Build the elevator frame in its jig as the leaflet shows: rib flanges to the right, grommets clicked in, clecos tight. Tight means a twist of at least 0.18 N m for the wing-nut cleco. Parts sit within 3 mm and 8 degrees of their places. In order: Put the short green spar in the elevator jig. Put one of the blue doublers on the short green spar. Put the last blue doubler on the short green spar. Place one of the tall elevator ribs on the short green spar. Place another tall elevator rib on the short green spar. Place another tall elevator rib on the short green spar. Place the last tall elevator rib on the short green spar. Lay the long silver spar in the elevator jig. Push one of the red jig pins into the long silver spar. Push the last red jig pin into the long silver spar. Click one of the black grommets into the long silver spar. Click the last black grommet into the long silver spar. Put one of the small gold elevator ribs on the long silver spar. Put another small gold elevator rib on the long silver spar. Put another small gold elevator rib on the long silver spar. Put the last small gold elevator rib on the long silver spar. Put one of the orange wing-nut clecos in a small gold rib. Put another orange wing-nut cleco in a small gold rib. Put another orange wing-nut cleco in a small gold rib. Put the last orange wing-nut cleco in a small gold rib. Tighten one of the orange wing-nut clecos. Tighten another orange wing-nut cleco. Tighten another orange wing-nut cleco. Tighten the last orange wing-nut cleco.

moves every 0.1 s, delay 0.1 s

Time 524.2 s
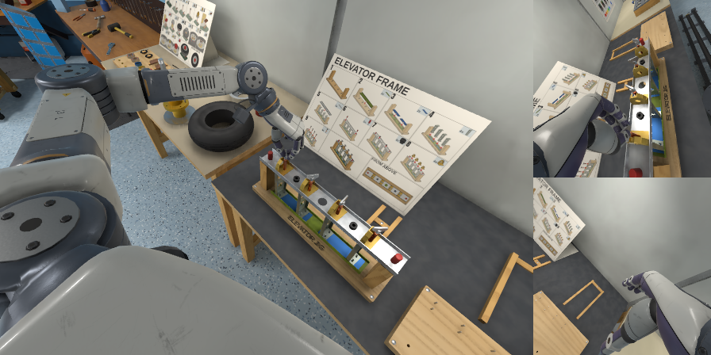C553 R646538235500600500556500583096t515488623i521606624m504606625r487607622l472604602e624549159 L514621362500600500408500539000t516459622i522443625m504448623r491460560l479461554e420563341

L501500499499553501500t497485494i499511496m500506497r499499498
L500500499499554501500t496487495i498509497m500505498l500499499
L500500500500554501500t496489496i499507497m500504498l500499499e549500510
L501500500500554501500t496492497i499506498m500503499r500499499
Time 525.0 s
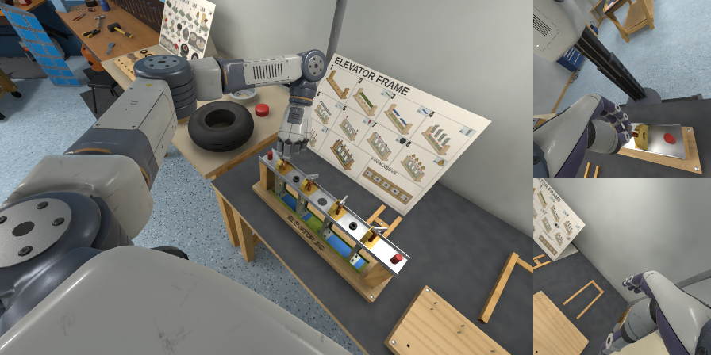C553 R646538235500600500556500583096t515488623i521606624m504606625r487607622l472604602e624549159 L514620362501600500537500593001t518460623i524442625m506447624r490459557l478459551e456561350

L499500500500504501500t498509500i500492500m500490501r500500503l500500502
Lt497511500i500492499m500491501r500500504
Lt497508501i500496500m500493501r500501504l501501505
Li500500501r500500505
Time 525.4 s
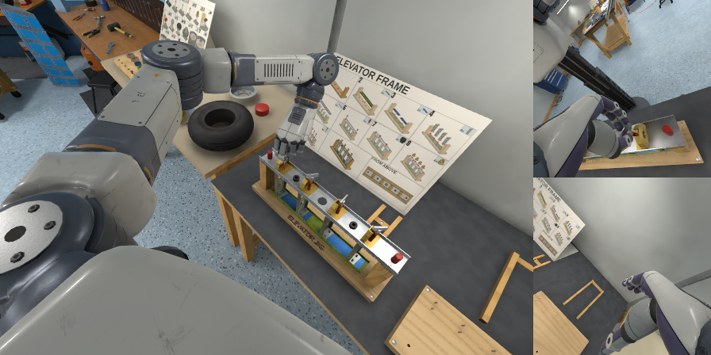C553 R646538235500600500556500583096t515488623i521606624m504606625r487607622l472604602e624549159 L514620362500600500551500586017t517468623i524435625m506438624r490460560l478460554e459558350

L501500500500499500500i500502501r500500504l500500503
L500495500500483500500m500499500r500499503l500500502
L499489500501461500500t500499500r500500502l500500502e475497500
L498489500500447500500e461496498
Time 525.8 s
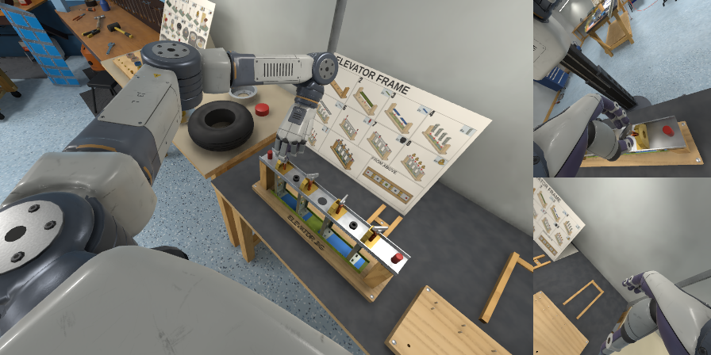C553 R646538235500600500556500583096t515488623i521606624m504606625r487607622l472604602e624549159 L514619362500600500543500590022t515472624i524435626m506435625r490460565l478460558e457558350

L498495500500444499500e456501496
L498499500500443500500e450503492
L499499500500443499500
L500500500500442499500e448496486
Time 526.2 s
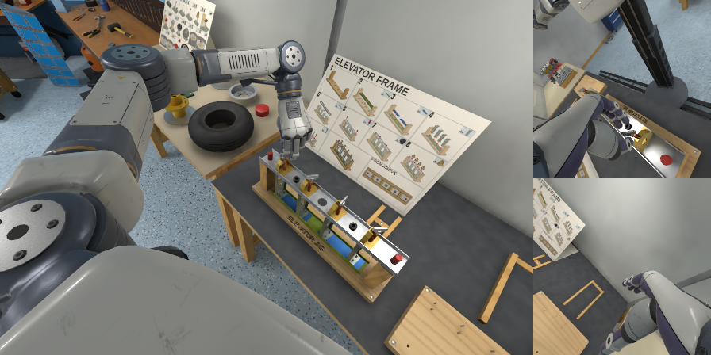C553 R646539235500600500556500583096t515488623i521606624m504606625r487607622l472604602e624549158 L514618362499600501466499594021t515472624i524435626m506435625r490460566l478461559e440559348

L500500500500443499500
L500499499500448499500
L500499499500453498500
L500500500500457499500e475491488
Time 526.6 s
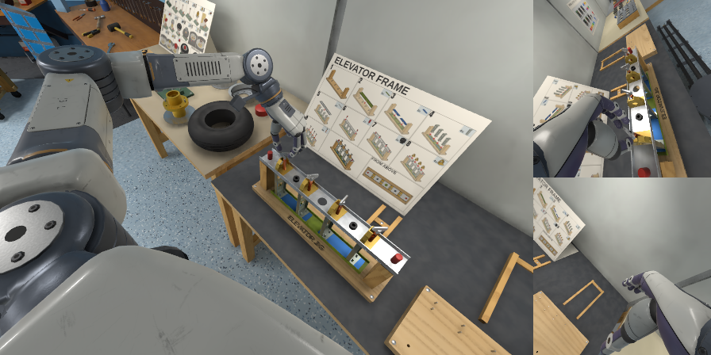C553 R646538235500600500556500583096t515488623i521606624m504606625r487607622l472604602e624549159 L514617362498600500408499539022t515471624i524435626m506435625r490460566l478461559e420556342

L500500500500461499500
L501500499500464499500
L501500499500465500500
Re499500500 L500500499500463500500e497507498
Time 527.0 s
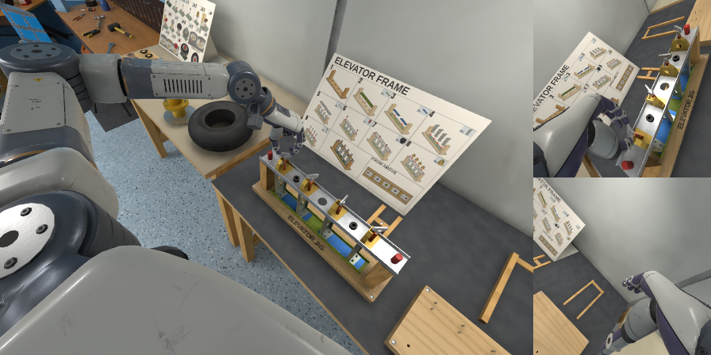C553 R646538235500600500556500583096t515488623i521606624m504606625r487607622l472604602e624549159 L514617362500600499402500482022t515471624i524435626m506435625r490460566l478461559e412553337

Re499500500 L500499500501462500500e501516500
L500501501501460500500t500495500i500506499m500504500e506523503
L501506501500454500500e520526509
L501513501500451500500t500495500i500506500m500504500e530525513
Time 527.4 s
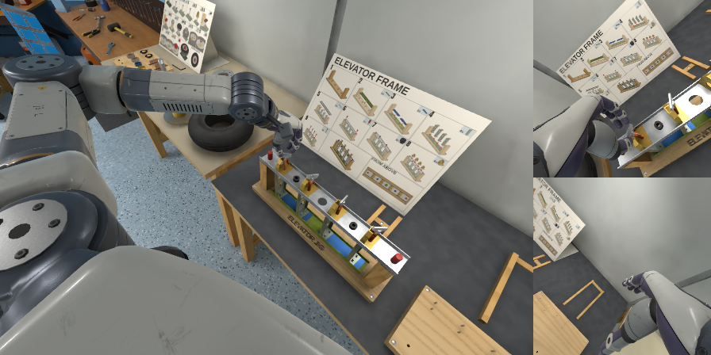C553 R646538235500600500556500583096t515488623i521606624m504606625r487607622l472604602e624549159 L514617362500600500426500433020t515471624i524436626m506435625r490460566l478461559e413559337

L501511500501475500500t500495500i500499500m500504500
L501505500501507500500t500496500m500504500
L499501500500530501500t500496500i500498500m500504500
L497501499499541501500t500495498i499504499m500502499
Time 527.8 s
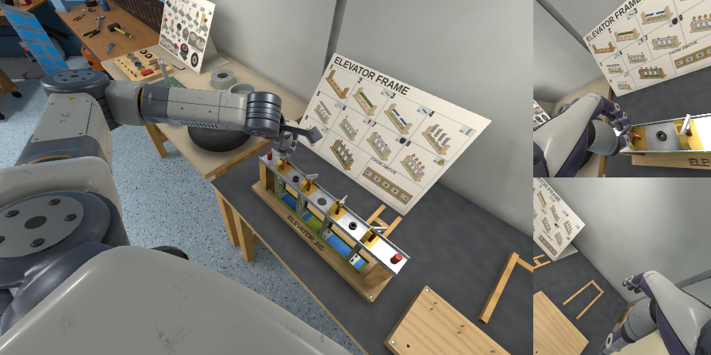C553 R646539235500600500556500583096t515488623i521606624m504606625r487607622l472604602e623549159 L514621362501600500452501412009t515464625i524439625m506441625r490460566l478461559e417565339

L498501500499543500500t502481492i498513496m500507496r500499498l501500498
L500501501500541499500t503470485i497520493m499512493r500500497
L501500501500539499500i497519493m499511494l501500497
L501499501500539500500m499510495r500500497
